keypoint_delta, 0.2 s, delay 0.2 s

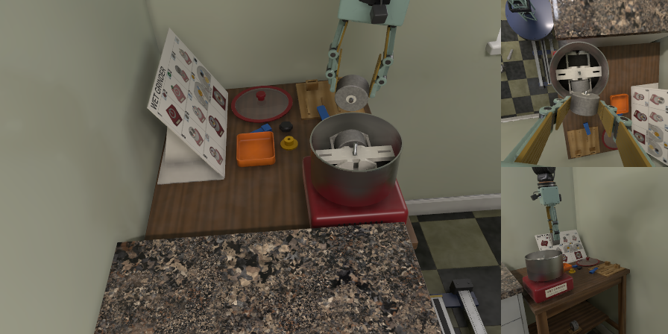R 175 532 801, -10 99 10, -97 -12 23, 71. Camera 850, -7 69 72, 100 10 0

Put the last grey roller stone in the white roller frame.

R487476422510493499530512463
